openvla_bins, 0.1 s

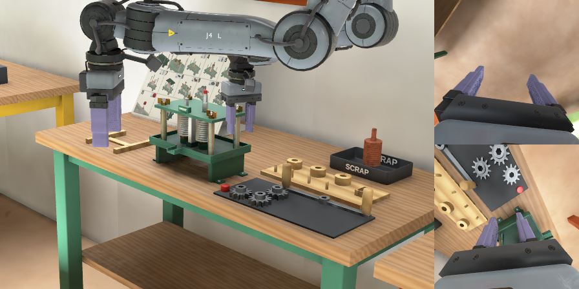R 60 -44 1882, -2 96 29, -92 9 -37, 41. L -205 -23 1349, -2 96 29, -9 29 -95, 94. Camera 673, 2 -96 -29

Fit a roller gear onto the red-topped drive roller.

128 148 117 128 133 130 111 128 128 128 128 128 128 255
